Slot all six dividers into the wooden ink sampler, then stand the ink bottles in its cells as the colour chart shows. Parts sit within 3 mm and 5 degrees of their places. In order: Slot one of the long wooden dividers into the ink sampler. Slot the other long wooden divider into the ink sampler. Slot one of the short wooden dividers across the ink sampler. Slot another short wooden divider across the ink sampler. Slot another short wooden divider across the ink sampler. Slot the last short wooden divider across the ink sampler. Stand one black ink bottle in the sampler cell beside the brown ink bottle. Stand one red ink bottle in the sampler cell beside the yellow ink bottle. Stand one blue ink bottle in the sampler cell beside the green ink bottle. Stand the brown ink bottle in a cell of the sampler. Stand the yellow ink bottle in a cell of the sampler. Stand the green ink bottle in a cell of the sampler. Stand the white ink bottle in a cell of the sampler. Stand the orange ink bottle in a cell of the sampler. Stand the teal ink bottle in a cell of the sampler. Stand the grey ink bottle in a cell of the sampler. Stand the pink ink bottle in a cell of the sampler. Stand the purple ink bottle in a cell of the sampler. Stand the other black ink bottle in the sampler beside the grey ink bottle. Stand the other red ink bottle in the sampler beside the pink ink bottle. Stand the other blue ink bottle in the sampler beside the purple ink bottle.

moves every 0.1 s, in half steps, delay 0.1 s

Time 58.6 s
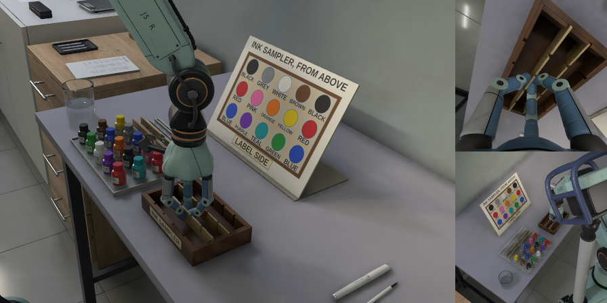C530 R486634430499600496582503557000t500491646i505504645m495504645e436501427

R500506500
hold
hold
Rt500517490i480487485m519488486
R500502500t500506497i493495496m507496496
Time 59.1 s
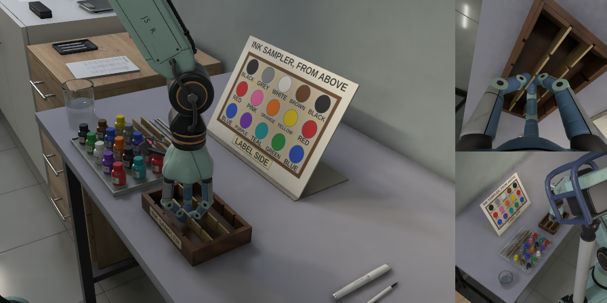C530 R486635430499600496582503557000t500491646i505504645m495504645e437502427

Rt500499500i501500500m499500500
R500498500t500497500i503501500m497502500
R500482500t500496500i504502500m496502500
R500460500t500494499i506503500m494503500
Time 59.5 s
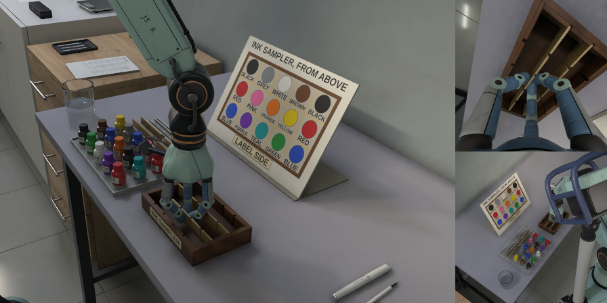C530 R486635430499600496582503557005t500488647i507506646m492506645e437502427

R498444505t500494500i507503500m494502501
R497440516t500497500
R494450541499500503500
R491464563i501500501
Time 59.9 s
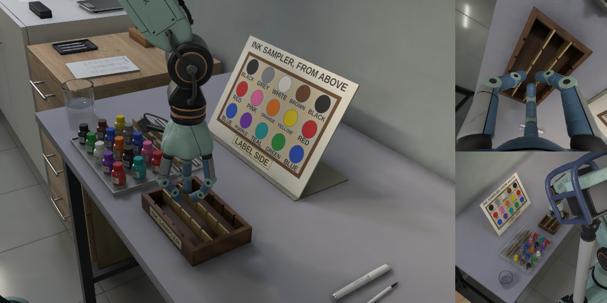C530 R485623433499600496582503557017t500482647i514509646m487508646e431495427

R489482585499500503500
R487494597501500504500
R484500602501500504500
R486500601499500503500
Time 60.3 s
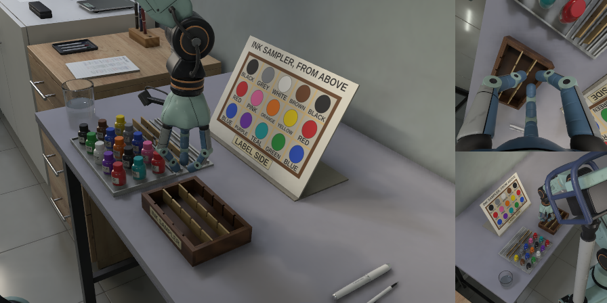C530 R483619452497600496582505557018t500483647i515509647m486508646e429493436

R484502602499500503500
R484502600501500504500
R486500599
R485504597501500502500
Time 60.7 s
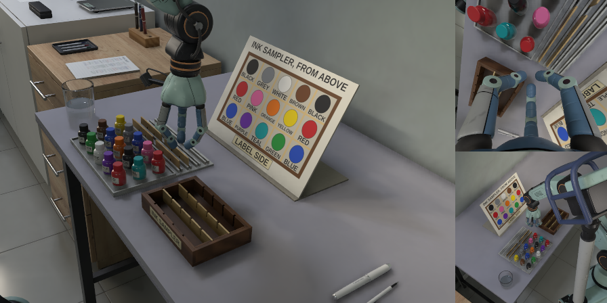C530 R479619474494600495582508557018t500483647i514509647m486508646e428496447

R487518586501500502500
R491532563501500502500
R495536538
R497530516
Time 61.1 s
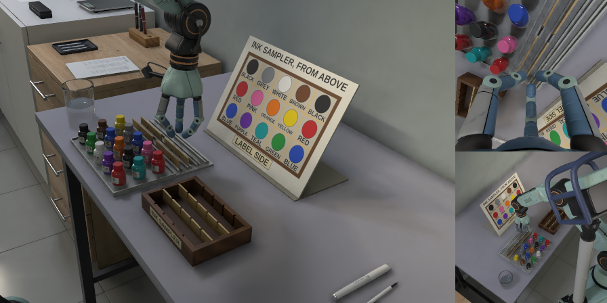C530 R476624491493600494582509557018t500483647i514509647m486508646e428502457

R499516503
hold
hold
hold
hold
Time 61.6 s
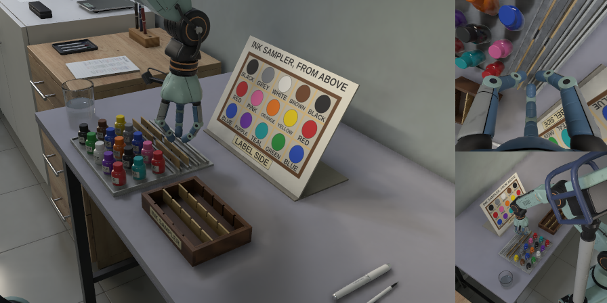C530 R476627492493600495582509557018t500483647i514509647m486508646e429505459

R502512499
R502522499
R501530497
R500532500
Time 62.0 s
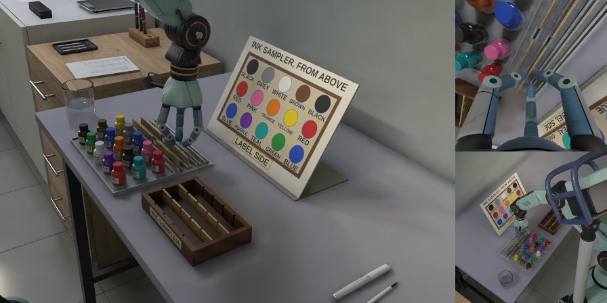C530 R476630492493600495582509557018t500483647i514509647m486508646e430507459

R500528500
R500516500
R500508500
hold
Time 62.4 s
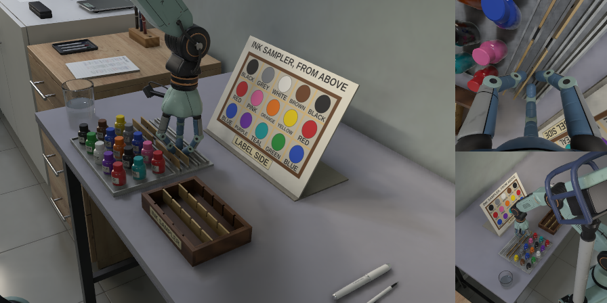C530 R476635492493600495582509557017t500483647i514509647m486508646e431511460

hold
R497502499t500505500i495497500m503498501
hold
R497500497t500505500i495497500m504498500
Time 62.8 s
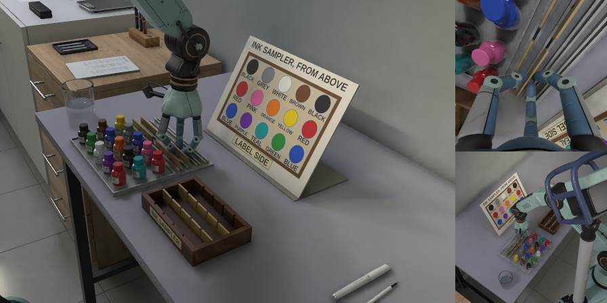C530 R476635492493600495582509557013t500485647i512507647m487507647e431511460

Rt500505500i495497500m505497500
Rt500505500i495497500m505497500
Rt500500499i495496500m505497500
Rt500505497i493495496m506496496
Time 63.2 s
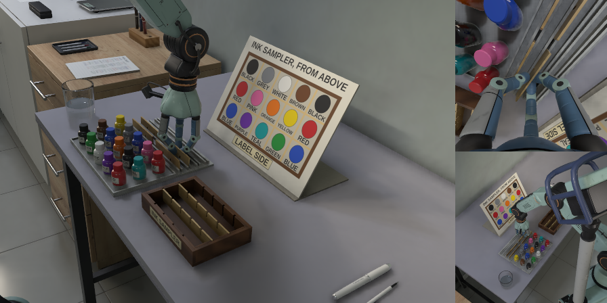C530 R476635492493600495582509557004t500489648i508505648m492505648e431510460

R500500500t500515491i484490487m516490488
R500492500t500523486i476485478m525486478
R500478500t500524485i475484477m526485477
R500460500t500522486i474485477m525485478
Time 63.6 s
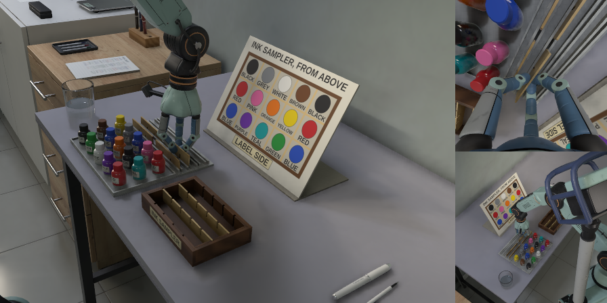C530 R476634491493600495582509557000t500490646i505504646m495504645e431510460

R500446496500498500500
R505438479501490502500
R513442459501480502500
R521462435501466502500
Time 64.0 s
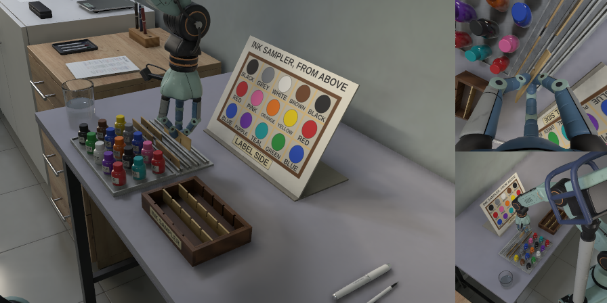C530 R477622488493600495579508561000t500491646i505504646m495504645e428502457

R526482414501452502500
R528496409503444501500
R525500412503440501500
R524500416503440501500
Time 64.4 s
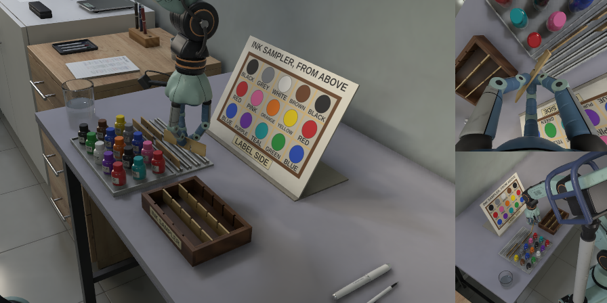C530 R482619470494600495551507586000t500491646i505504646m495504645e428497447

R523500419502442499500
R523500419504442499500
R522500421504442500500
R523500419504440499500
